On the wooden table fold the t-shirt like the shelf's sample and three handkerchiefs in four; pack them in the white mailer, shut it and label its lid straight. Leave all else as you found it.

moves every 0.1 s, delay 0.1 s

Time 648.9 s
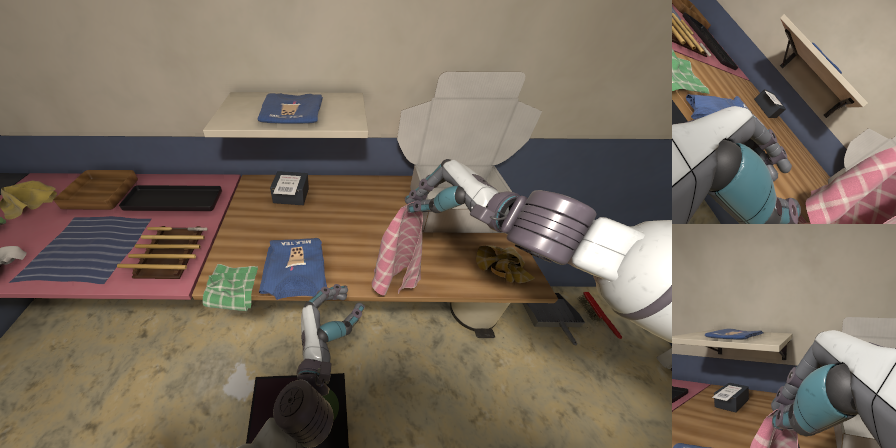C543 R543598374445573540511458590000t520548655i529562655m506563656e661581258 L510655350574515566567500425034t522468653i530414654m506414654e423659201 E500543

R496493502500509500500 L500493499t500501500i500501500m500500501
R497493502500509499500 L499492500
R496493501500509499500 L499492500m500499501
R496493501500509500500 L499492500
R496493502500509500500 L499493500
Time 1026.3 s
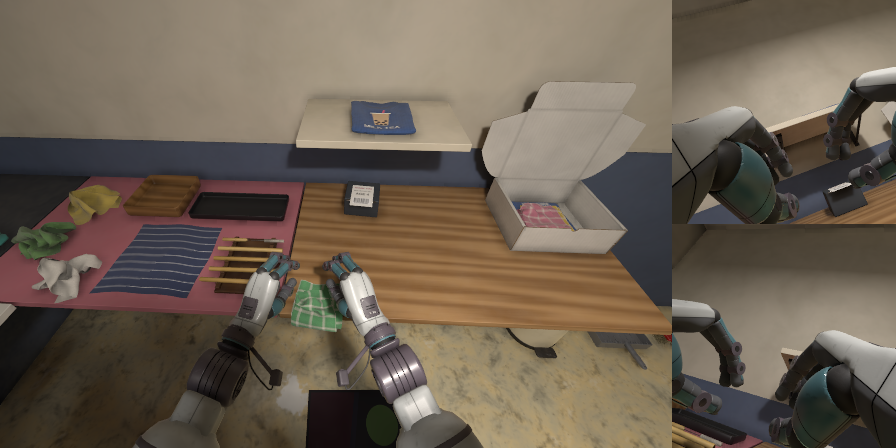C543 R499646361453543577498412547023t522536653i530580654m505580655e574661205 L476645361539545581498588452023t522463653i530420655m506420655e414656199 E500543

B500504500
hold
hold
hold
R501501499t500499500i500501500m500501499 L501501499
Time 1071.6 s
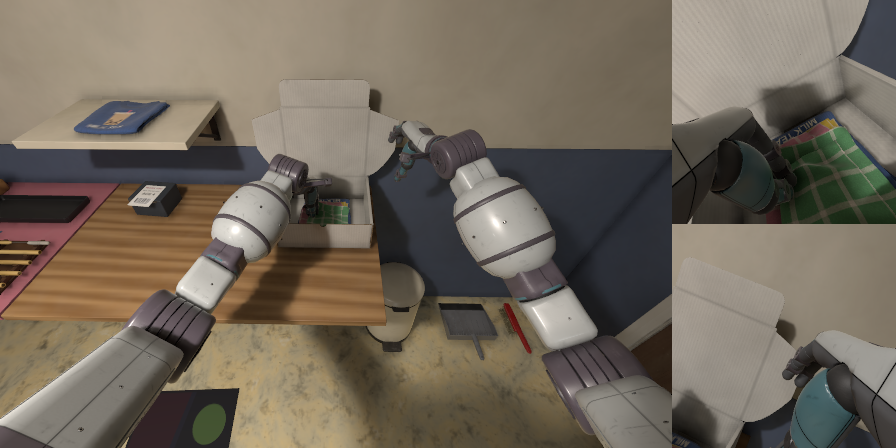C543 R545611439476584548499450587100t521498653i530618655m506618655e602624293 L484664441511599497499497400000t520447653i530436655m506438653e432619310 E500543

L500500505
L500500506
L500500506
L500500506
L500500505
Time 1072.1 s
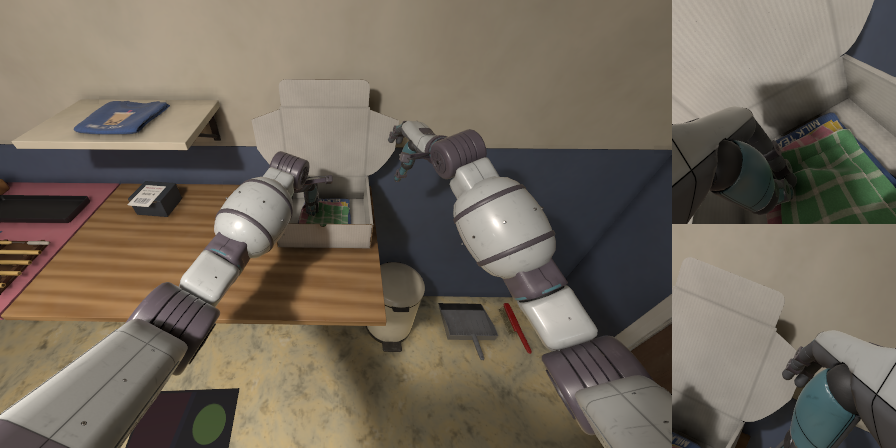C543 R545611439476584548499450587100t521498653i530618655m506618655e602624293 L484664444510599496500496400000t520447653i530436655m506438653e435616313 E500543

L500500505
L500500505
L500500505
hold
L499500502
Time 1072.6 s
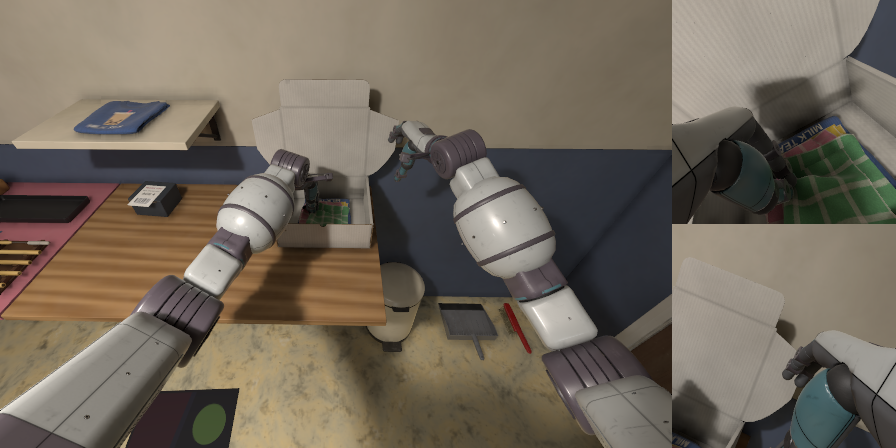C543 R545611439476584548499450587100t521498653i530618655m506618655e602624293 L484664447510599496500496400000t520447653i530436655m506438653e436614315 E500543

hold
hold
hold
hold
L500496500501500500500
L500491500501500499500
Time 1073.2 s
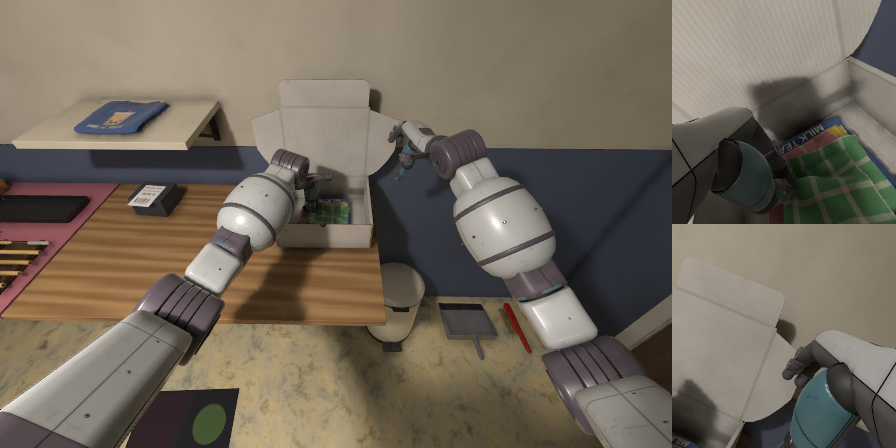C543 R545611439476584548499450587100t521498653i530618655m506618655e602624293 L483664447510599497500497400000t520447653i530436655m506438653e436614315 E500543

L500486501502500498500
L499482501503500498500
L499480501504500498500
L498480501506500497500
L497481501507501497500t502493498i499505498m500501500
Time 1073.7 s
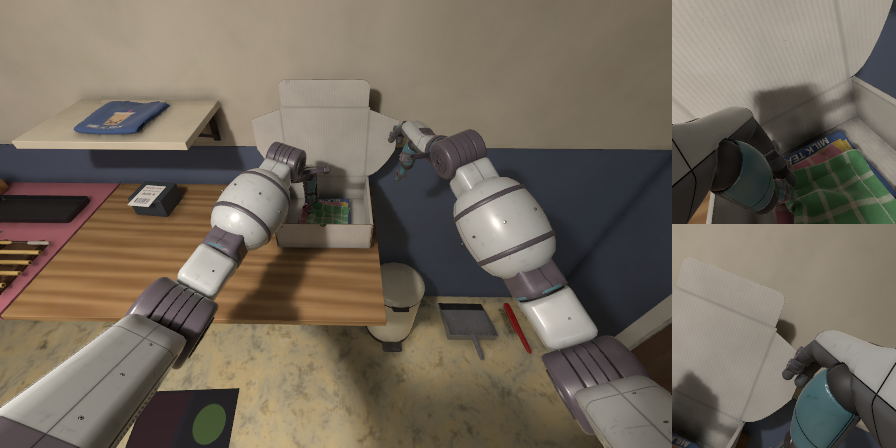C543 R545611439475584548499450587100t521498653i530618655m506618655e602624293 L483654448514599504500504400000t520447653i530436655m506438653e433616313 E500543

L496482501507501497500e486505494
L496481502507500497500t502495499i499504498m500501500
L497481502507500497500t501500500i500502499m500499500
L498485501505500497500i500501499
L498489501504501498500t501500499
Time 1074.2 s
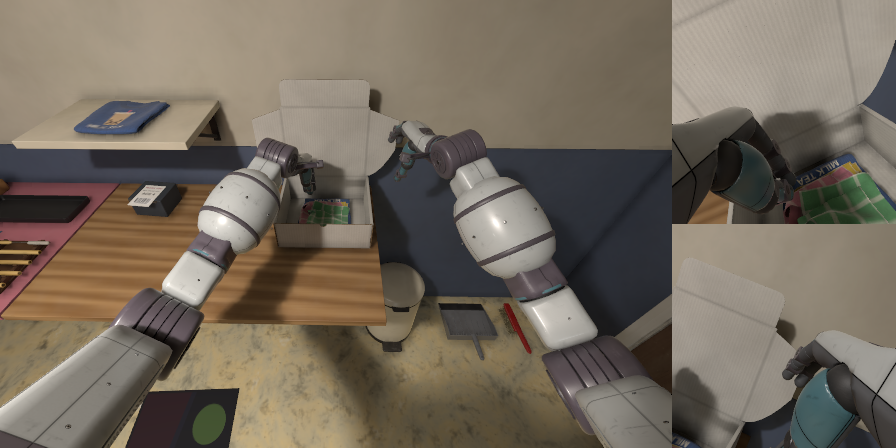C543 R545611439475584548499450587100t521498653i530618655m506618655e602624293 L482645449519597515500516401000t520448653i530434655m506436654e427618310 E500543

Lt501499499
L499499500t501498499i500503499m500501500
hold
hold
R501497504 L500495501502500499500
R503494509500500499500 L499489502505500499500
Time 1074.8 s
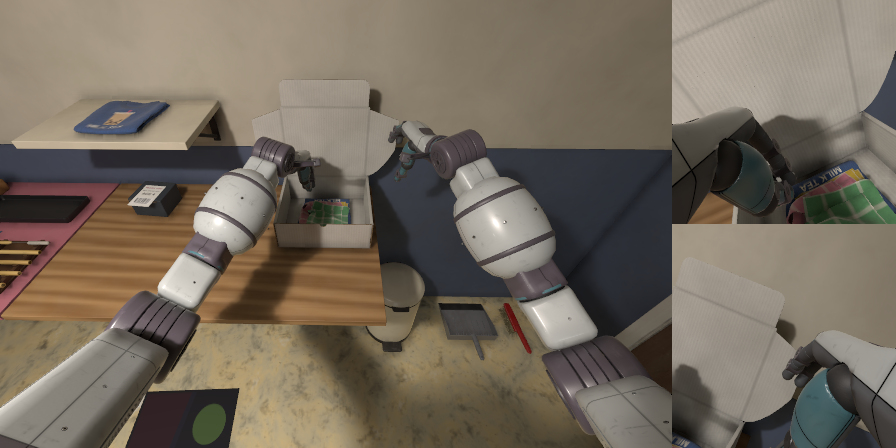C543 R545611439476584548499450587100t521498653i530618655m506618655e602624293 L482643449520597517499517402000t520448652i530435655m506437654e426619309 E500543

R504490515500501498500 L498482503509500499500
R505489518500502497500 L498478503511500498500
R506488520500502497500 L498477503512501498500
R507487521500502497500 L497477504513501498500
R507487521500502497500 L498477504513501499500
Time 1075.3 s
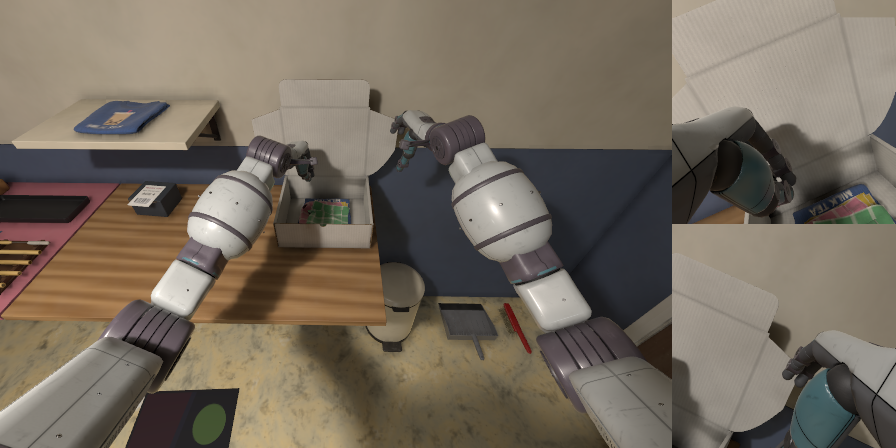C543 R547606447480585548499450587100t521498653i530618655m506618655e599618302 L481633451523592533499534406000t520448652i530435655m506437654e423622306 E500543

R506488520500502497500 L499476504513500498500
R504490519500502497500 L499477505513500498500
R502494518 L499478507514501498500
R501498517 L499479508515502499500
R501500517 L498480509516501499500
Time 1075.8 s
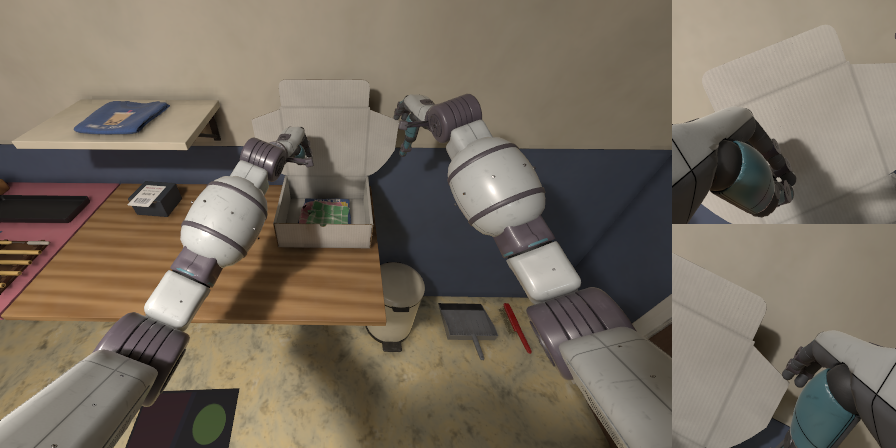C543 R550601458485586548499451587100t521498653i530618655m506618655e595611309 L480620455526580554499556417000t520448652i530435655m506437654e422625302 E500543

R499501516 L499479509516501499500
R499500516 L500479509516501499500
R499500515 L499479509516501499500
R500502515 L499482510516501499500
R499508511 L499486512512501499500
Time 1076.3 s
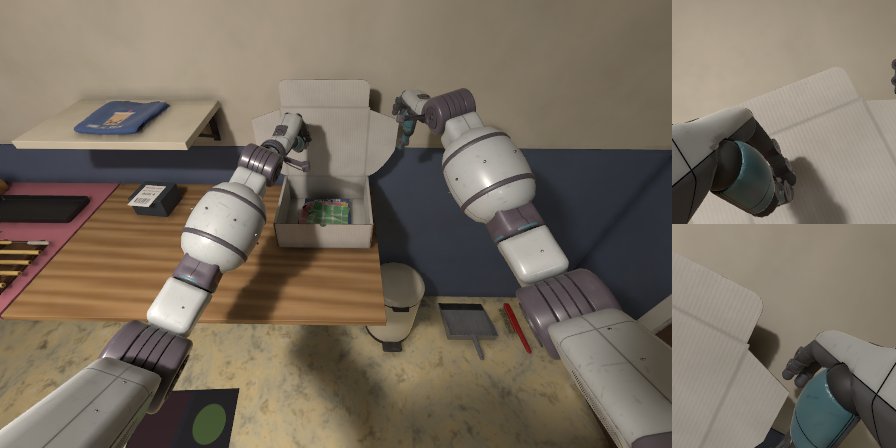C543 R549601466485586548499451587100t521498653i530618655m506618655e591606314 L480608460528562573499577436000t520448652i530435655m506437654e425627301 E500543

R498516507 L500491514507501499500i500502500
R498522503 L500494516
R498523501e500507495 L500496515t501498499
R499520500 L500498512i500502499
R500515499 L500498509
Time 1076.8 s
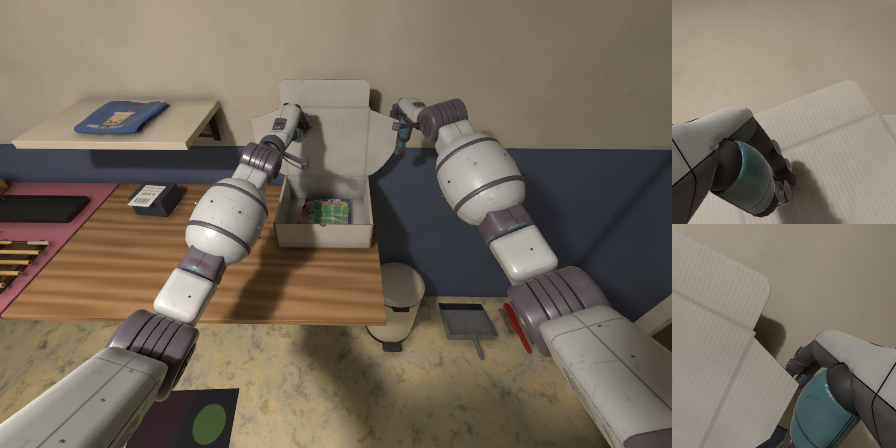C543 R548610468485586549499451587100t521498653i530618655m506618655e589608313 L480604468530555578499582443000t520449652i530435655m506437654e427623306 E500543

R500508499 L500499505
hold
hold
R500500498i499500500
R500500496
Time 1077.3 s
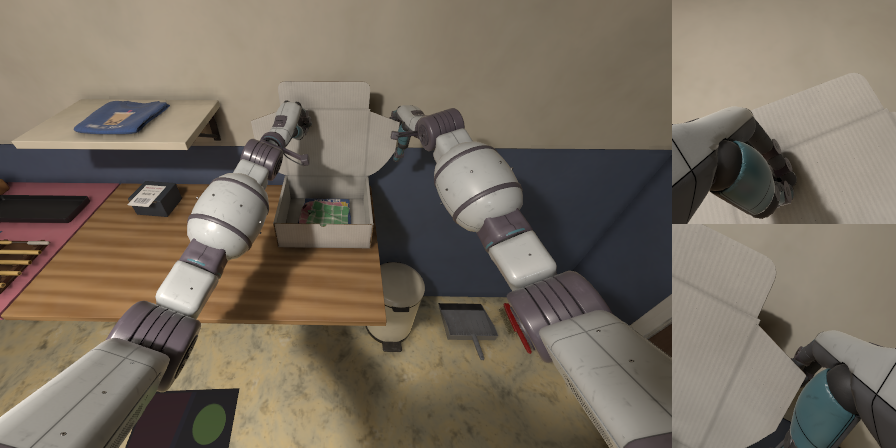C543 R548613468485586549499451587100t521498653i530618654m506618655e589609313 L480603470530555578499582443000t520449652i531435655m506437654e427622307 E500543

R500500494
R500500492501500499500
R499500490
R499500490500500500500
R499499491i501499500
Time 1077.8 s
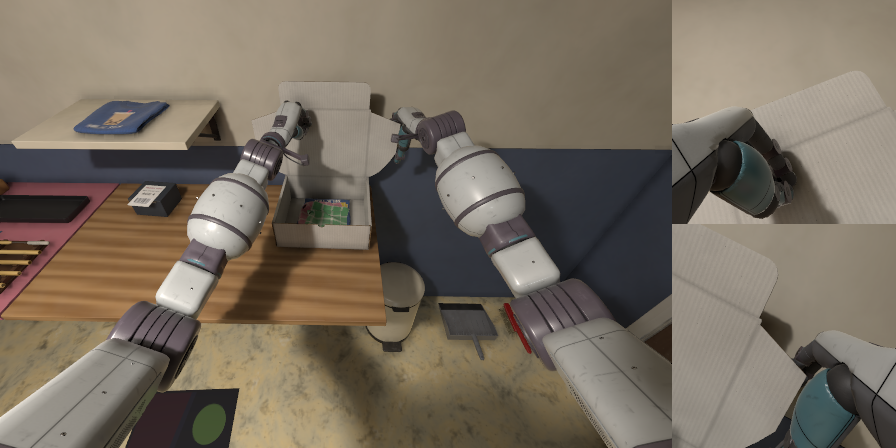C543 R548613464485586549499450587100t521498653i529619654m506618655e591612310 L480603470530555578499582443000t520449652i531435655m506437654e427622307 E500543

R500500491
R500500491i501499501
R499500491
R498500491
R498501491i500498500
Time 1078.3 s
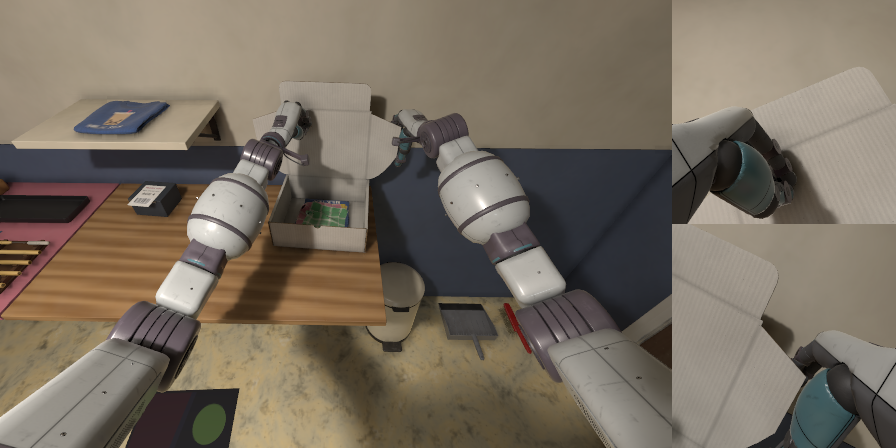C543 R548613460485586549499450587100t521498653i530619655m506618655e593615307 L480603470530555578499582443000t520449652i531435655m506437654e427622307 E500543

R497501491
R497501491
R496500492i501498500
R496500492
R497500493
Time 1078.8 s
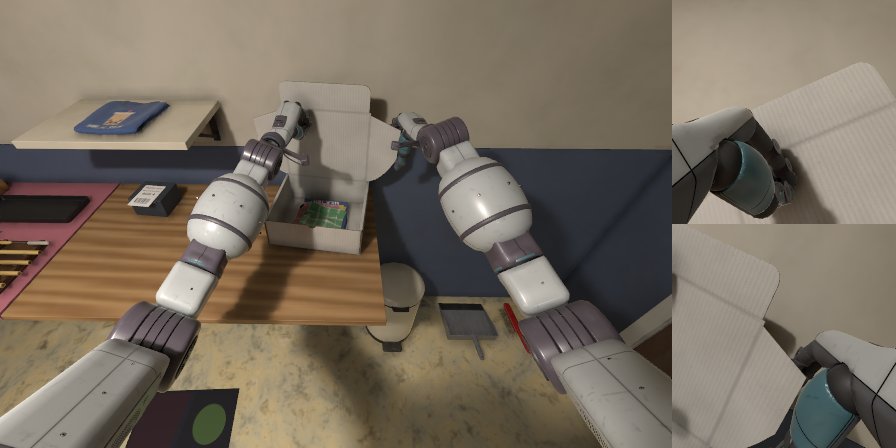C543 R547613455485586549499450587100t521498653i530617655m506618655e594618304 L480603470530555578499582443000t520449652i531435655m506437654e427622307 E500543

R498501495
hold
R499500499i500500501
hold
hold
Ri500499500
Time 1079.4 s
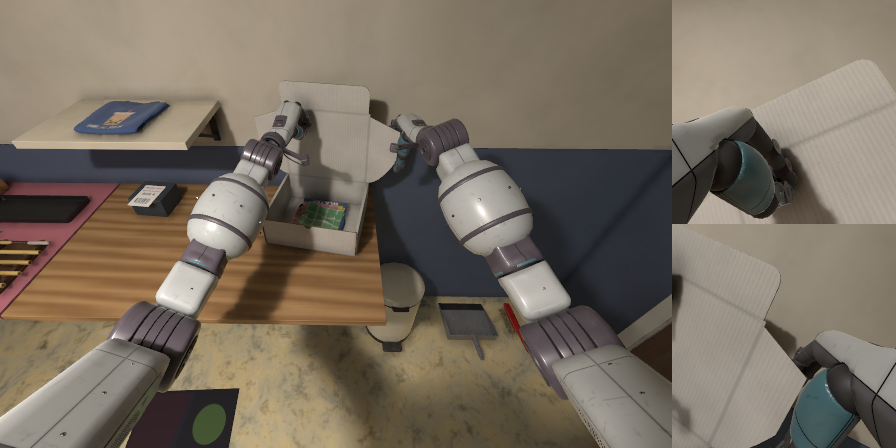C543 R546613453485586549499450587100t521498653i530619655m506618655e594619303 L480603470530555578499582443000t520449652i531435655m506437654e427622307 E500543

Rt501503500i500502500m500498500 L500500500m500499500
R499499501500500500500t501506500m500495500 L497498499499500500500t500505501i500495501m500493501
R498496502499501501500t500509500i500502500m500492500 L493495497497500500500t500518501i501483501m500483502
R497492502498502503500t500511500i500501500m500490500 L489490494495500500500t501524501i501478501m500477502
R497489502497502504500t500511500m500489500 L486488491493500500500t501522500i500480500m500482500
R498490502497502504500t500512500m500489500 L484488490492500500500i499488499m500483499e470487501
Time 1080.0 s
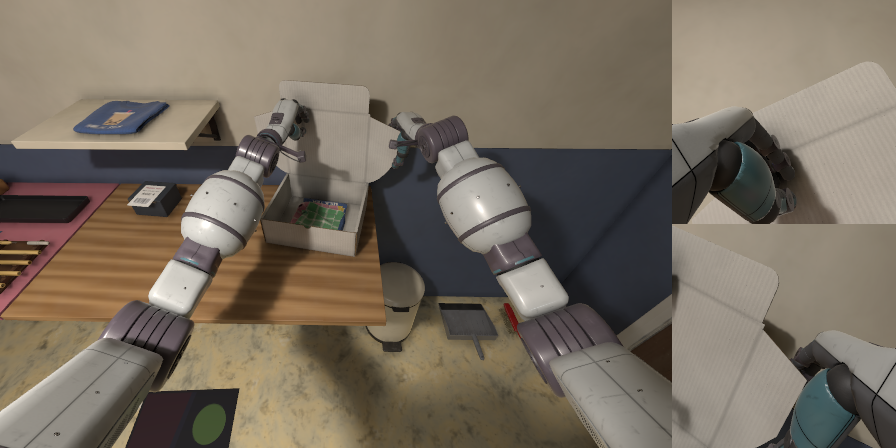C543 R545611454483586548503452588087t521508653i530622655m506609655e593618305 L476601468529558576499579439028t521467653i531418656m506419656e421620307 E500543

R499491503497502503500t500511500m500488500 L485489491492501500500t500505500m500492499e470484502
R499493503498502502500t500510500m500488500 L483490495492501500500m500496500
R499493503499501502500t500508500m500494500 L481490499492502500500m500501500
R499496502499501502500t500506500m500495500 L480492502492502499500
R499497502t500497500i500498500m500500499 L479491502492502499500
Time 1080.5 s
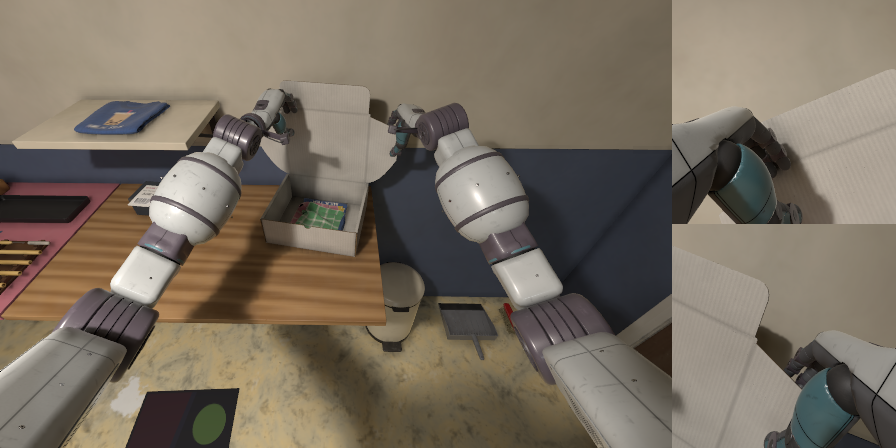C543 R544607455480587545507456589065t522523653i530622655m506594655e590616308 L467596465530568566498570429045t521475653i530409655m506409655e407610309 E500543

R499497502499501501500t500503499i500493501m500497499 L480491502492503500500
R500498502499501501500t501508499i500489501m500495499 L480490502492503500500
R500498502499501502500t501511498i500490501 L480491502492502499500
R500500502t500496501i500503499m500500501 L480492502492502499500
R500499502499501501500t499495501i500504499m500503501 L480491502492502499500
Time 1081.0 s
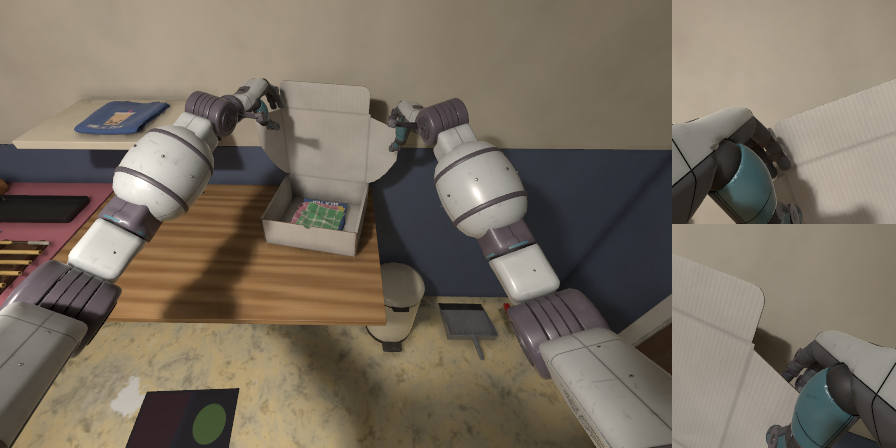C543 R544606456478587544510458590049t522531652i530611656m506589654e589615309 L457592466533577555496559420045t521475653i530409655m506410654e397598312 E500543

R500498502499501501500t499495502i500501499 L481490503493502500500
R500498502499501502500i500493499 L483494506493502500500
R500499502499501502500t500501500i500490500 L486497511494502500500
R500498503498501502500i500489500 L490501516494502500500
R500498503498501502500i500489500 L492504519495501500500
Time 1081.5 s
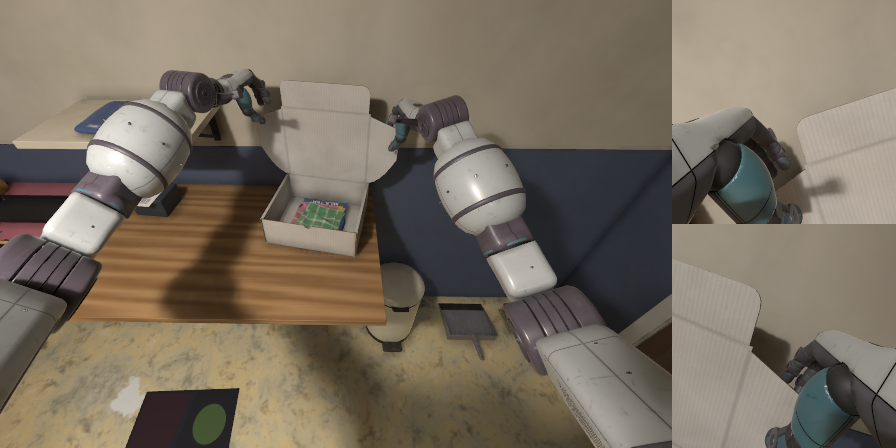C543 R544605457477588542513460591054t522526654i530608655m506592655e588614310 L448589469536583544493549413045t521475653i530409655m506410654e396588317 E500543

R500498503499501502500i500489500 L493504520495501500500
R500500502499501502500i500489500 L492504520495501500500
R499498502498501502500t500501500i500499500m500498500 L493504520495501500500
R500498502498501502500t500507499i500498500m500496499 L493507518496501500500
R500499502t500499500i500498500m500498500 L496512512497500500500
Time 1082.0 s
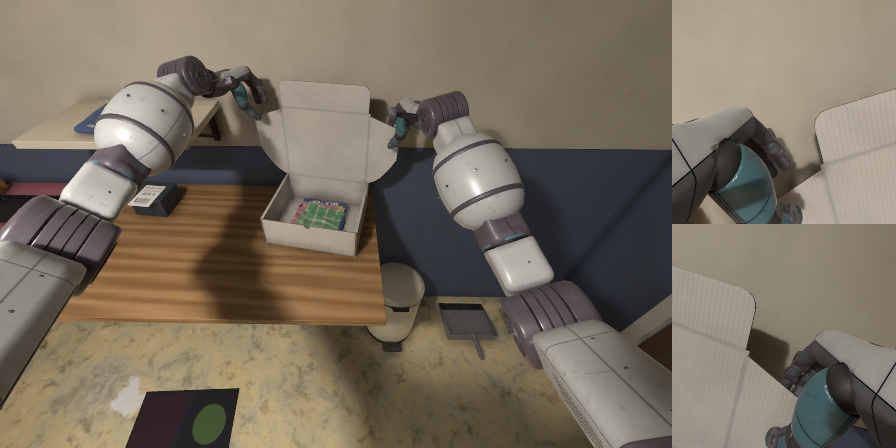C543 R544604458474588540516463592047t522526653i530595655m506591655e586612312 L444591479537586535491541409045t521475653i530409655m506410654e407577326 E500543

R500499503500501501500t499500500i500498500 L498518506
Rt500496500i500496500 L499520503
R500497502t500498500i500497500 L500519501
R500498502 L500516501
L500513501
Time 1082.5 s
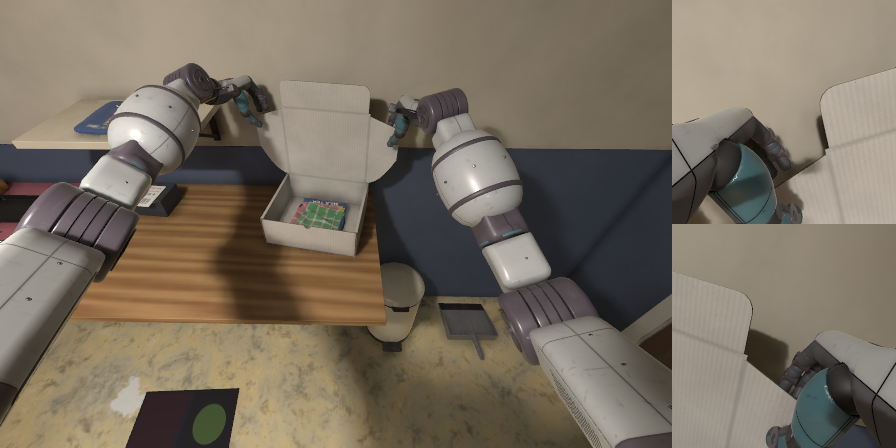C543 R544603460473588540517463592044t521526653i530591655m506590655e586611313 L444600481537587533491539408045t521475653i530409655m506410654e411579327 E500543

L500507501
hold
R500500500
hold
Rt500501500i500498500m500498500 Lt500498500i500503500m500502500
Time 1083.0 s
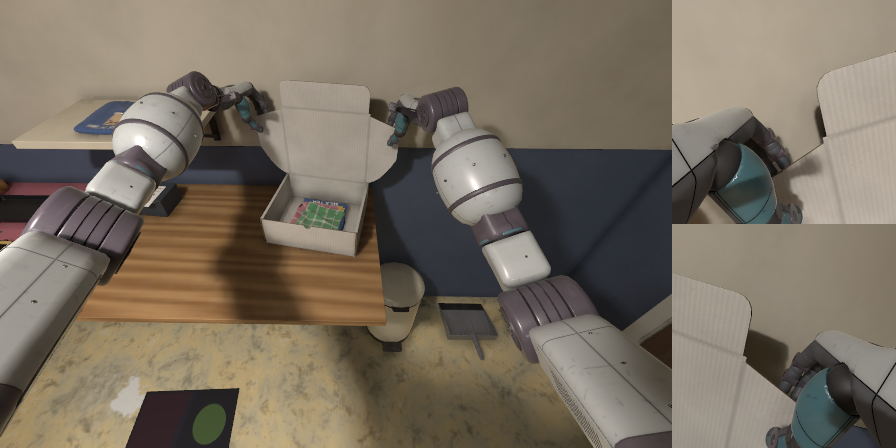C543 R544603460473588540517463592044t521526653i530590655m506590655e586611313 L443603482537587534491539408045t521475653i530409655m506410654e411579327 E500543

Rt500504500i500495500m500495500 Lt500495500i500506500m500505500
R500501501i500495500m500495500 L500501501500501500500t500495500m500505500
R500501502t500504500i500495500m500495500 L500501502t500495500i500506500m500505500
Rt500504500i500495500m500495500 Lt500496500i500506500m500505500
R500501501i500495500m500495500 L501501502t500496500i500506500m500505500
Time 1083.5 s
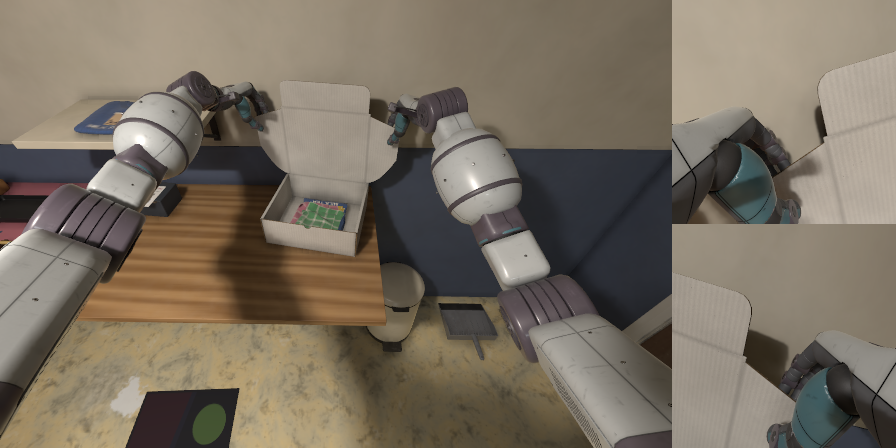C543 R544603460473588540517463592033t522530653i530584655m506583655e585611313 L443603482537587533490539409032t521469653i530417655m506416655e412578328 E500543

R500501501t500504500i500495500m500495500 L501501502t500496500i500506500m500505500
R500501502t500504500i500494500m500495500 L501501502t500496500i500506500m500505500
Rt500504500i500494500m500495500 L500501502t500496500i500506500m500505500
Rt500504500i500494500m500495500 Lt500495500i500506500m500505500
Rt500504500i500494500m500495500 Lt500495500i500506500m500505500
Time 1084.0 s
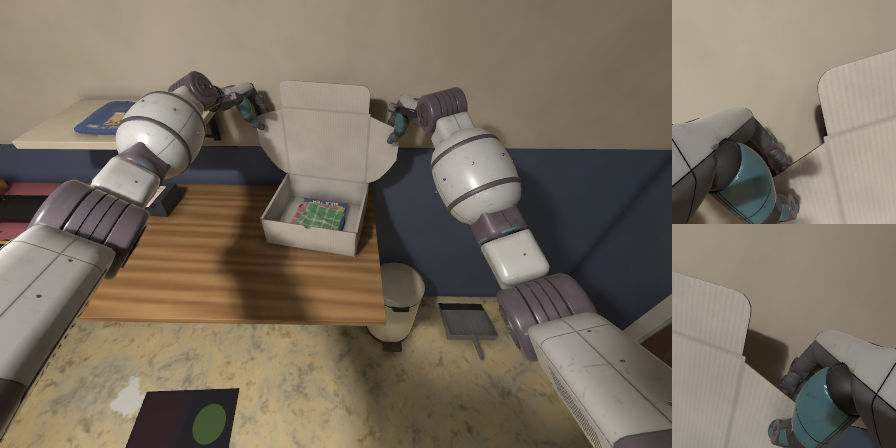C543 R544604461473588540517463592019t522536653i529575655m506576655e585611313 L444604483537587533490539409018t522463653i530426655m506424655e414577329 E500543

Rt500504500i500494500m500495500 Lt500495500i500507500m500505500
Rt500504500i500494500m500495500 Lt500495500i500507500m500505500
Rt500504500i500494500m500494500 Lt500495500i500506499m500505500
Rt499504500i500494500m500494500 Lt500495500m500505500
Rt499505500m500495499 Lt500495500m500505500
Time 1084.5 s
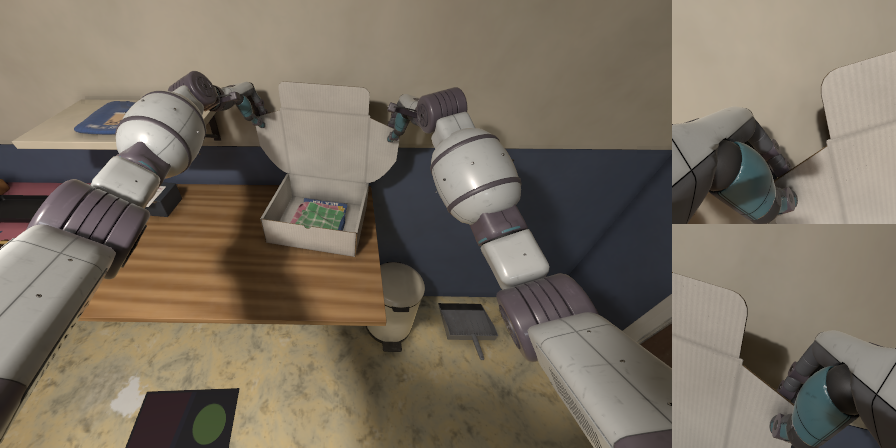C543 R544604461473588540517463592005t522542653i530567655m506567655e585611313 L444604483537587533491539409003t522456654i530434655m506431655e414577329 E500543

Rt500505500i500498499 Lt500497499i499503499m500500499
Rt500505500 Lt500494498i499506498m500500499
Rt500503499i500494498 Lt501491496i499509497m500501498
Rt501506497i500491497m500498499 Lt501490497
Rt501509497i500488497m500497499 Lt501490497i500509497m500503499
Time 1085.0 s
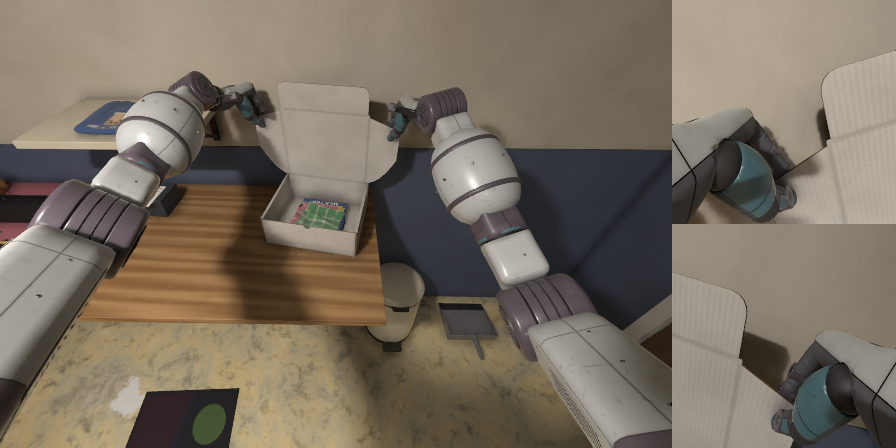C543 R544604461473588540517463592000t521545653i530566655m506565654e585611313 L444604483537587533491539408000t522455653i530435655m506433653e414577329 E500543

Ri500490497
Rt501510497
hold
Ri499492497
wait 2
R499500500500501500500 L499500499500498500500
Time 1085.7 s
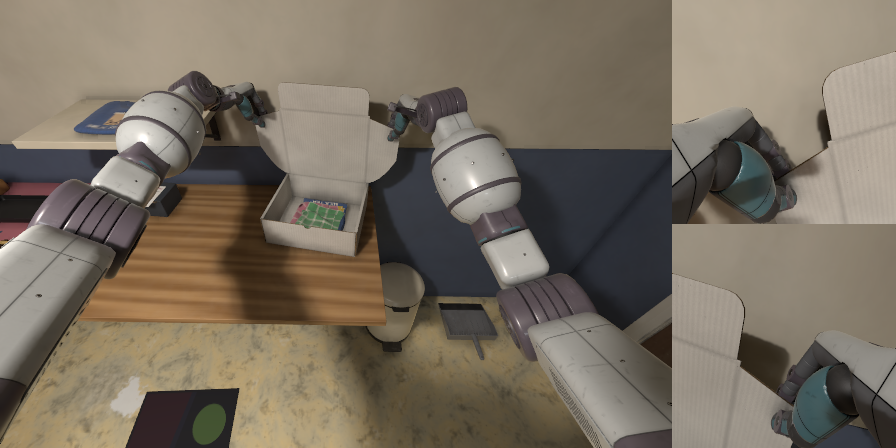C543 R544604461473588540517464592000t522544653i530564655m506563654e585611313 L444604483537587533491539408000t522455653i530436655m506434654e414577329 E500543

R499500500500503500500 L499500497500497500500
R498500499500506500500 L498500495499496500500e487506494
R497500498500508500500 L498500494499494499500e485506493
R496500498500509500500 L497499494499493499500e486507493
R497499499500509501500 L498499493498494499500e488507493
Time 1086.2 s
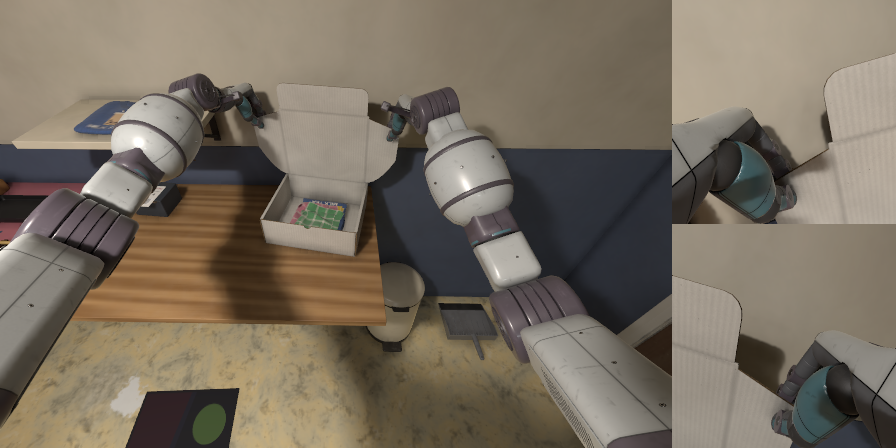C543 R543604461477588542527464589000t521544653i530564655m506564654e581612313 L443604481535587535499538407000t521455653i530436655m506433654e408581325 E500543

R497500499500509501500 L499500493498494499500
R497500500500508500500m500496498 L499500493498494499500
R496499500499507500500 L499499493499493499500
R496499499499506501500e493499502 L499499492499493499500
R496499499500506502500e498498502 L500500492499492499500
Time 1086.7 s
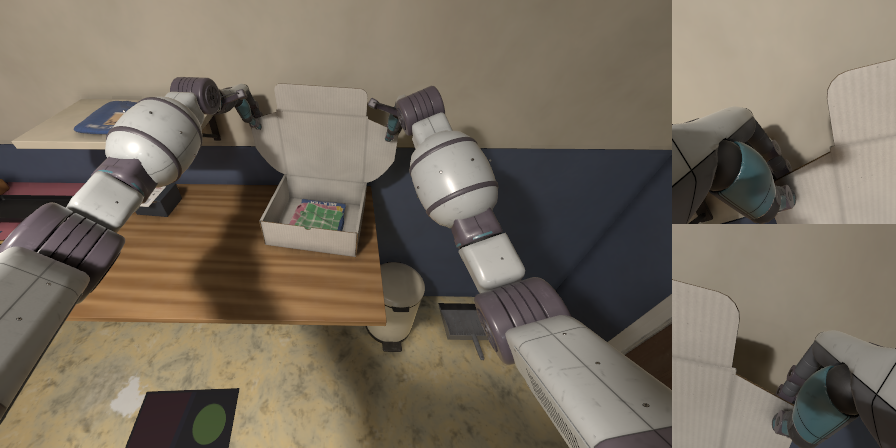C543 R542604460481588544540466585000t520544653i530562655m506565655e576613314 L441604477532587536511535407000t521455653i530437654m506433654e403584322 E500543

R496500500500505501500e502497502 L501500491499492499500
R496500500500504501500t503510497i499495498m501494497e502495503 L502500491499491499500
R495499500500504502500e502495503 L502500491499491498500
R495499500500504502500 L502499491499492498500
R494500500500503502500 L502500491499492498500t504490497i499506498m501505498
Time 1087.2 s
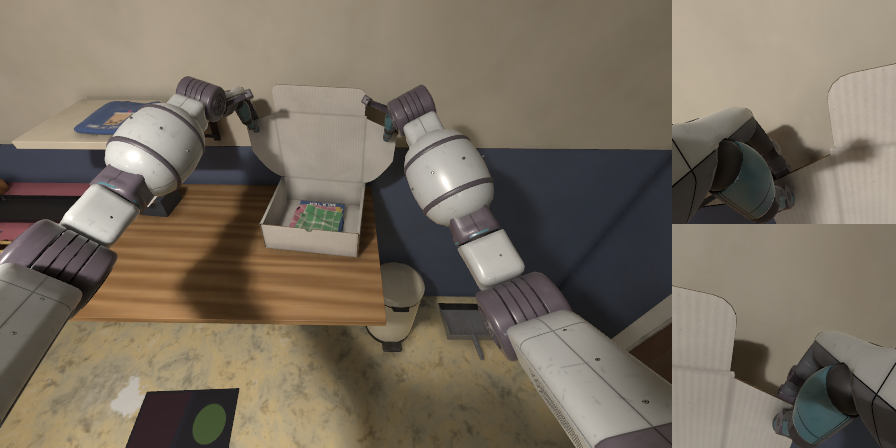C543 R541604460482587545547467582000t520544653i529562654m506566655e577612315 L440604473528587540526533409000t519454653i530437654m505432655e399589318 E500543

R493500500500503502500 L503500491499492498500
R493500500500503503500 L504500491500492497500
R493500501500503503500t505510497i500496498m500492496e496499502 L505500491500492497500e499508496
R493500501500503503500e500496503 L505500491499492497500t506491498m500506497e499507496
R494500500500503502500e503495503 L506500492499494498500
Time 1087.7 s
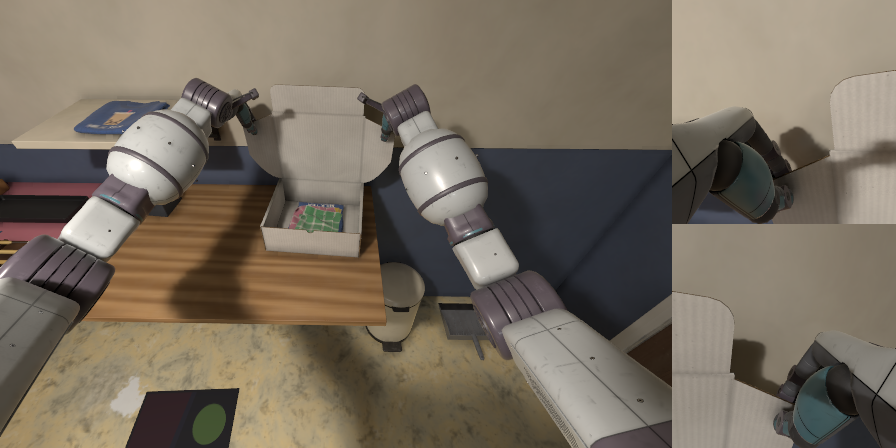C543 R539604460481587546553470579000t519545652i529563654m506566655e576611315 L440604468526587543541530414000t518453652i529436655m506431655e398593315 E500543

R495500500500502502500e504496502 L506500494500496498500
R495499500e502497501 L505500497500498499500
Rt507509498 L505500499
L505499500500500500500t508492498i500508497
hold
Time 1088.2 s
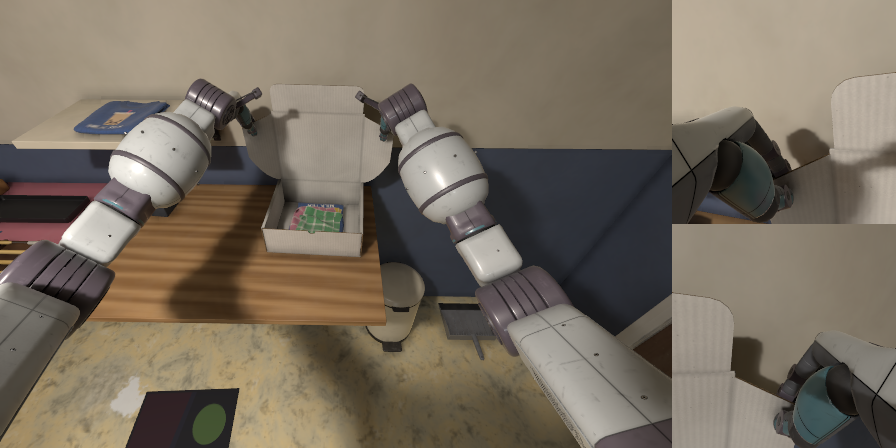C543 R539604460481587546555470578000t519545652i529563654m505566655e577610316 L440604467525586544545530416000t519453653i530435655m506432654e398594315 E500543

hold
hold
hold
R496499500501501501500t507511497i500493498m501491496 L505500499500499499500t506490497i499510496
R495499499501502502500t507513496i500492497m501491495 L506500497500498498500t507487496i499511496m500506497
R494500497501503503500i500491497m501490495 L506501495501497498500
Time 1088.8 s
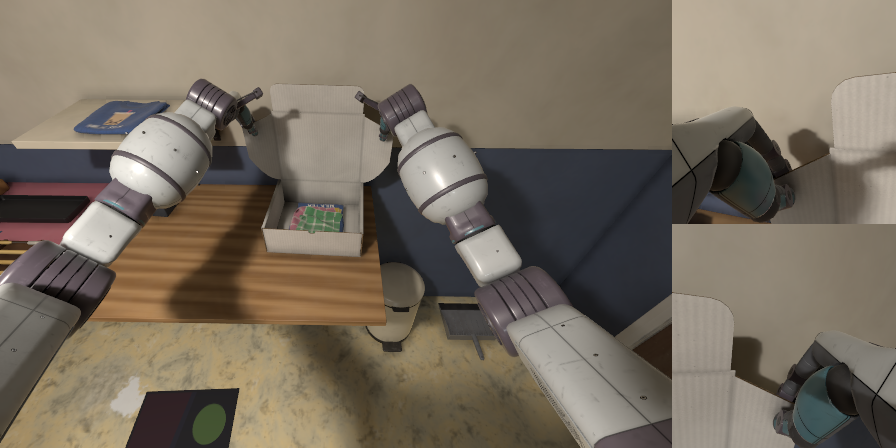C543 R538604460481586547556471577000t520545652i530564655m506566654e577610316 L440604466525586544547529417000t520453653i530435655m506432654e398595315 E500543

R493499496501503503500t507514496 L506500494501496498500i500512495
R492499496501504503500e497501500 L506500493500495498500
R492499497501504502500e500499501 L507499494500495497500
R493500497501504502500e502498501 L507500494500495497500
R493501496501504503500e502499501 L506501493501495498500
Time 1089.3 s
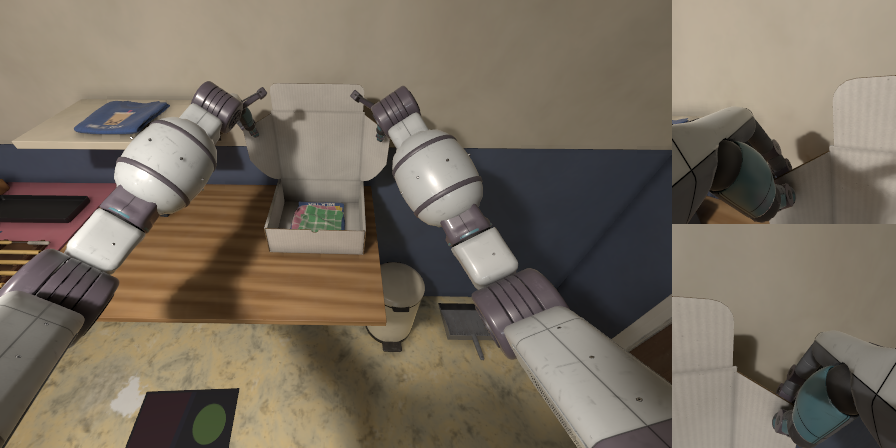C543 R536604458481585549563472573000t521545653i530565655m506562653e576611315 L441604463524585547555527421000t521453653i531435655m505434653e399598313 E500543

R494499496501504503500t506514496i499489496m501495497 L506500493501495498500
R494499496501503502500 L507500494500496498500
R494499497500502502500 L507500494500496498500
R494499497500502502500i499487495m500496498 L506500494500496498500
R495500497501502502500 L507501494500496498500
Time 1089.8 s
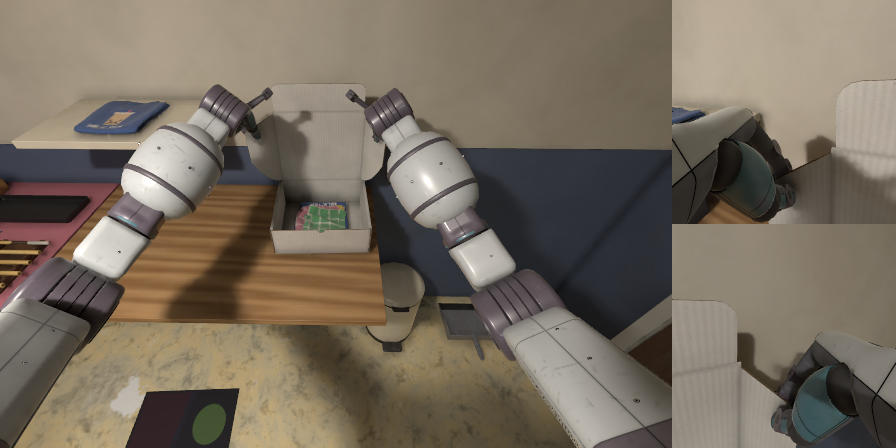C543 R534604457481584551568474569000t523546653i530566656m506561652e575612315 L443604460523584550563526427000t521453653i531435655m505434653e400601312 E500543

R494500497501502502500 L506501494500497498500
R494500497500502502500e500499500 L507501494501496498500
R494499497500502502500e504496501 L507500494501496498500
R495499497501502501500e506496501 L507500495500497498500
R495500497501501501500t502513496m500499500e505497501 L507500495500498498500
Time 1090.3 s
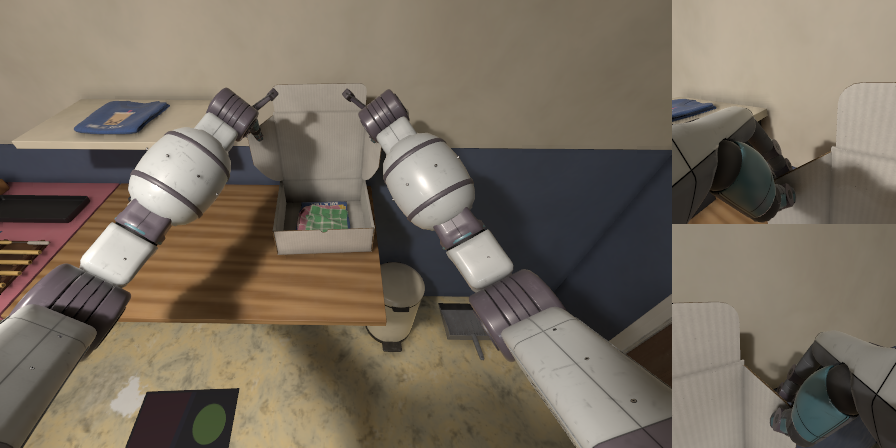C543 R533604455480583553572476565000t524546653i530567656m506560652e575612315 L444604457522583552568525431000t522453653i531435655m505434653e402604311 E500543

R493500497501500502500e502499500 L508501495501498498500
R493500498501500502500e499501500 L509501495501498498500
R493500497501500502500 L509501496501498498500i498514495m501503499
R493500497 L508501496501498498500
R492499498501500501500t500513495m500501500 L508500496501498498500
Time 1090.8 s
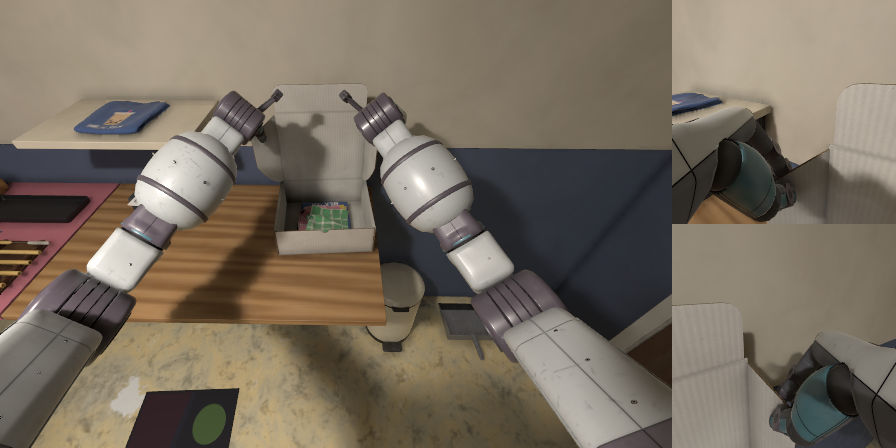C543 R531604454479581554574477563000t525545653i530568656m506559652e576612315 L447604455522581554573523435000t523453653i530434656m506435652e404606310 E500543

R492499498501500501500 L508500496500498499500
R493500497500500502500 L507500497500499499500
R495500498500500501500t498513496 L506500498500499499500
R496500499
L504501499t503488496m500500501
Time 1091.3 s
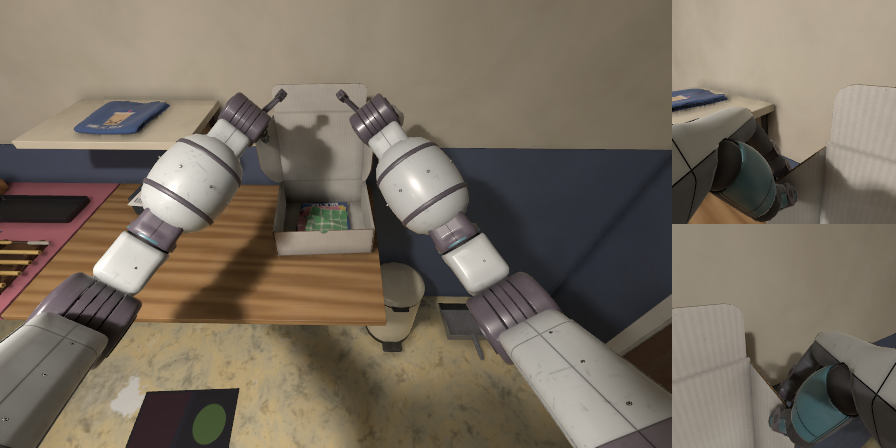C543 R529604453479581555576478561000t525545653i530569656m506560652e574613314 L449604453521581555575522438000t524453653i529433656m506437652e405608310 E500543

hold
hold
R499500499500497499500t498510497i499488496 L502501500500503501500t502491497i500511496
R500501499500496498500t499503499i500496499 L501501499500504502500t501497499i500504499
R502501498500495498500t500499500i501500500 L500502499499504503500t500501500i500499500
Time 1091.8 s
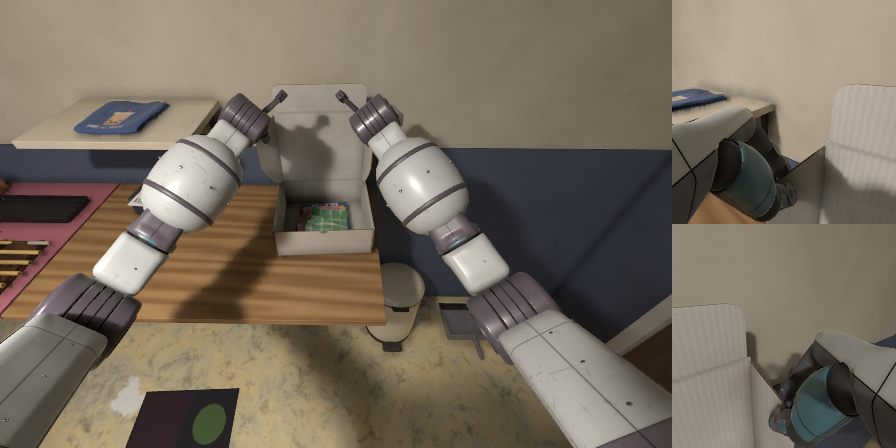C543 R529604453479581555575477562000t525545653i529569656m506560652e574613314 L449604453521581555574523437000t524453653i530433656m506436653e405608310 E500543

R502501498500495498500i501500500m500501500 L500501499499504503500m500499500
R503501498500495497500t500499500i500500499m500502500 L499501499499505503500t500501500e491496498
R503501499500496497500t500499500i499500499 L498501498499505503500t500501500i500500499m500498500
R503501499499496498500t500497500i499502499m500504500 L498501498499504502500t500503500i500498499m500497499
R502501498499496498500t498493500i500508499m500510501 L498502498499504502500t499507500i500493499m500491500
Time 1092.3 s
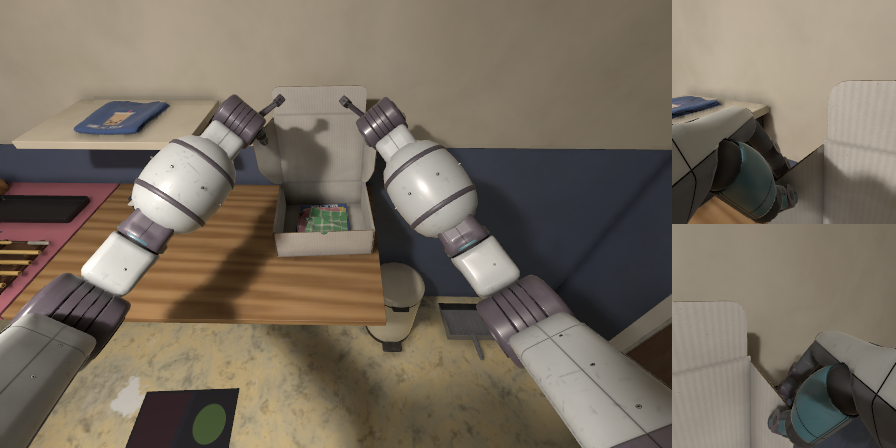C543 R531605452479582553568474568005t526543653i529572656m506563652e579613313 L448605452521583552568526431003t524455653i530429656m506434653e401606309 E500543

R503501498500496498500t497491500i500515499m500515502 L498502499499503503500t499510500i500485499m500489500
R503502499500496497500t497489500i500516498m500516502 L498501499500503503500t498512500i500483498m500486501
R504502499500496498500t498489500i500513496m500515502 L498501499500504503500t499513501i500485497m500483501
R504501499499496498500t498488500i500509497m500514501 L497501498499504502500t499513500i500492499m500481500
R504502498499497498500t499488500i500505500m500516500 L497502498499503502500t500512500i500494500m500480499
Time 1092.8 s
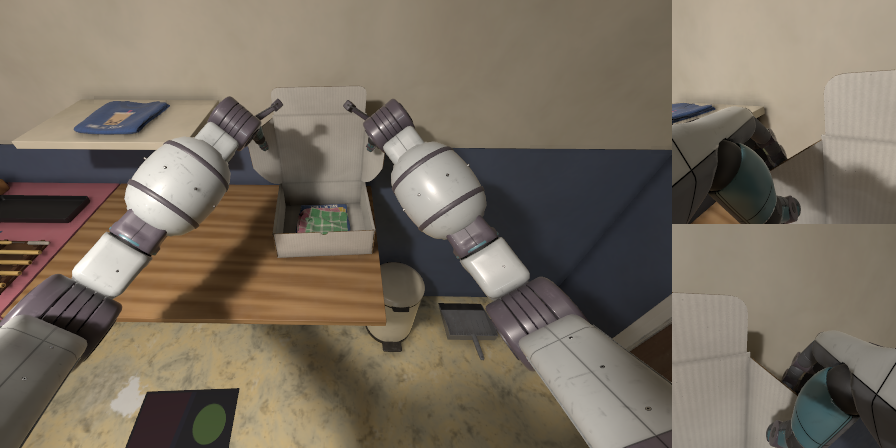C543 R532606451479583551562472573040t522528653i529592653m506585654e583613312 L447606451520584550562529427041t522472653i530409653m506411654e398606308 E500543

R503501499500497497500t499492500m500514500 L497501499499503503500m500490500
R503502499500496498500t500497500i500499502m500505500 L497502499499504503500t500503500i500499501m500500501
R504501499500496498500t500501500m500499500 L496501499500504502500m500506501
R504501498500496498500t500502500i501498501 L496501498500503502500t500499500
R503502498499496497500t500502500m500498500 L497501498499503503500t500499500
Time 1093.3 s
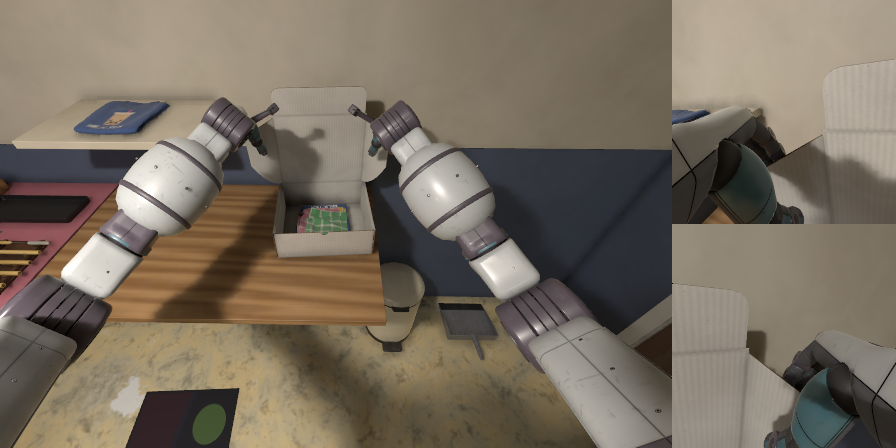C543 R534607451479584549557469576053t521521653i529594655m506595654e586613311 L445607451519585548557531423052t522478653i530407655m506405655e395605307 E500543

R503501499499497498500 L498501499499504503500
R504501499500497498500i500498500 L498501499500503502500
L498501499500502501500
hold
L500499500
